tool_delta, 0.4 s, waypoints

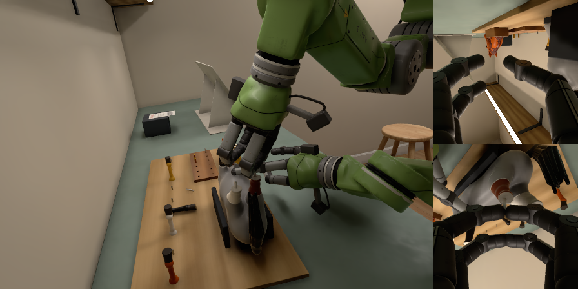R 20 198 374, -31 93 18, -51 0 -86, 0, tips 19 -8 130, 18 7 130, -18 6 129, -18 -5 129. L 85 279 525, -59 21 77, -80 -6 -60, 21, tips 18 4 145, 18 -33 147, -18 -33 146, -18 109 123. Base. Camera 359, -5 38 92, 99 12 0

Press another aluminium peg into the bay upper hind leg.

R501501503500500500500t499508494i500487492m500488493r500512492 L514497502502501491501t500500500i500500500m500500500r500498501 B500500500
